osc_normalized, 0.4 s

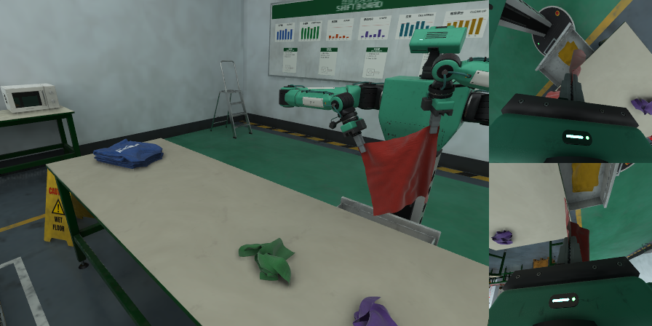R 458 -92 1093, 1 56 -83, -100 3 1, 2. L 443 121 1213, -25 0 -97, 83 52 -22, 2. Base. Camera 1563 296 1459, -67 -64 -37, -69 72 0

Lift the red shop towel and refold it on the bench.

[-0.107, -0.067, 0.015, -0.340, 0.016, 0.018, 0.90, -0.108, 0.088, -0.223, -0.050, -0.206, -0.369, 0.93, 0.000, 0.000, 0.000]
